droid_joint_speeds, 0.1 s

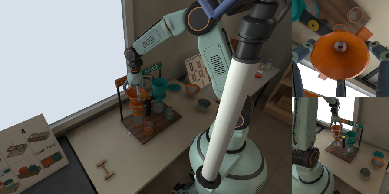R joints -17 22 104 -2 49 -79, 458 138 253, 0 0 -100, -12 99 0, 101, tips 0 -63 147, 49 28 147, -48 28 147. Torso joints 314. Base. Camera -140 573 841, 59 -50 -64, -65 -76 0

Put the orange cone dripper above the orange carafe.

[-0.02, 0.16, 0.05, -0.15, -0.18, 0.12, 0.39, 0.000, 0.000, 0.000, 0.000, 0.000, 0.000, 0.000, 0.000, 0.000, 0.000, 0.000, 0.000, 0.00]
